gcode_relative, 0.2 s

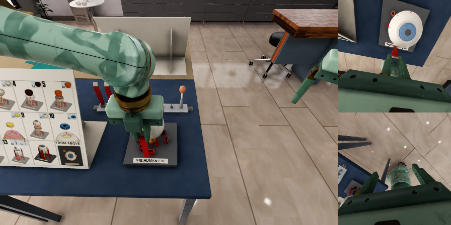R 455 -352 220, 1 -1 -100, -56 -83 0, 93. L 406 78 150, -1 1 -100, -1 -100 -1, 16. Base. Camera 180 2 490, 67 2 -74, 3 -100 0

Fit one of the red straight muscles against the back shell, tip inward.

T2 G91 G1 X3.8 Y-1.5 Z-0.1 A0.0 B-0.5 C0.0 S10.5
